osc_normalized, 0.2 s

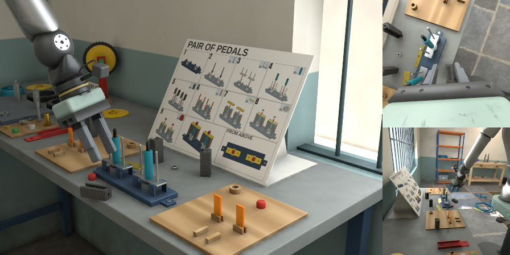R 413 -219 861, 18 -39 -90, -91 -41 -1, 42. Camera -54 -1015 1196, 63 71 -30, 75 -67 -1

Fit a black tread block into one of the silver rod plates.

[-0.057, 0.078, -0.091, -0.121, -0.054, 0.034, 0.24]
